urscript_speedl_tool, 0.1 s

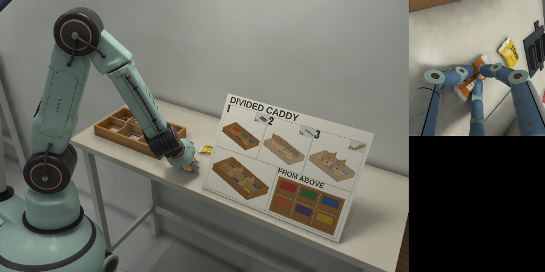R -43 779 1028, 25 74 62, 94 -34 3, 13, tips 0 -13 145, 12 7 145, -13 9 145. Base. Camera 1647, 0 55 83, 100 -1 0

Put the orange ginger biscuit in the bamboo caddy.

speedl(in_tool([0.000, 0.000, 0.000, 0.00, 0.00, 0.00]), a=5)
rq_move(234)
set_thumb([0.000, 0.000, 0.000])
set_index([0.000, 0.000, 0.000])
set_middle([0.000, 0.000, 0.000])
set_base([0.000, 0.000, 0.00])
